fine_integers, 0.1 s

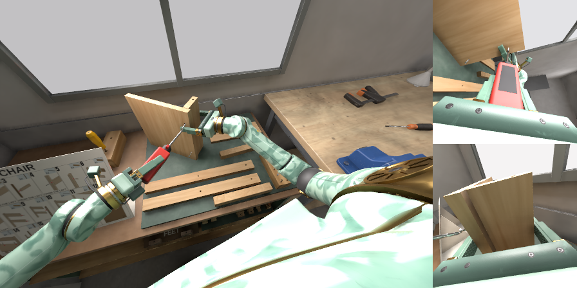R 581 -143 226, 74 65 -18, 66 -75 0, 98. L 421 18 246, 44 -89 -13, -38 -32 87, 42. Base. Head -27 50. Camera 126 -35 625, 57 -29 -77, -45 -89 0
58054,-14344,22631,-19837,-7428,-16551,9767,42069,1817,24581,17566,-324,7079,4178,0,0,0,-4677,8791

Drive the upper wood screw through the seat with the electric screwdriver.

58007,-14325,22599,-19831,-7423,-16484,5910,42343,1373,24639,17567,-400,7014,3187,-4,8,-1,-4674,8792
